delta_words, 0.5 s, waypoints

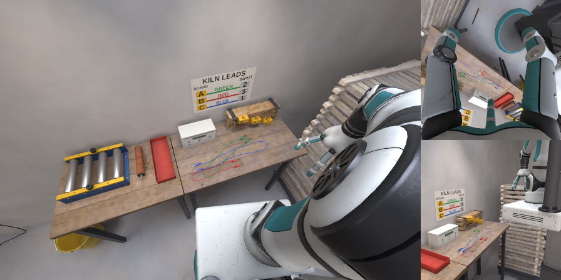R 400 510 299, 0 100 0, -100 0 -10, 158, tips 0 -90 147, 85 -28 147, 53 73 147, -53 73 147, -85 -28 147. Base. Camera 975, 0 80 59, 100 0 0

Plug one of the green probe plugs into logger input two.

R down 1 away 2 B550391593
